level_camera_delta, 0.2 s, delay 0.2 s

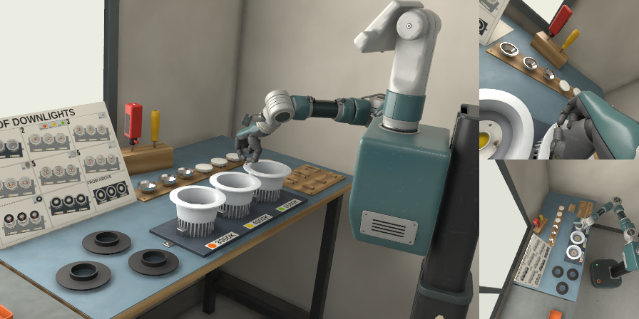R 72 549 1545, 5 100 4, -65 0 76, 0, tips 17 35 106, 19 54 108, 7 43 69, -10 40 62, -21 39 56. Base. Camera 664, 3 33 94, 100 -9 0

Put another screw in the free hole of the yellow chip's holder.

R466505405497500503500t500501499i500499500m500500500r500500500l500500500 B500500500
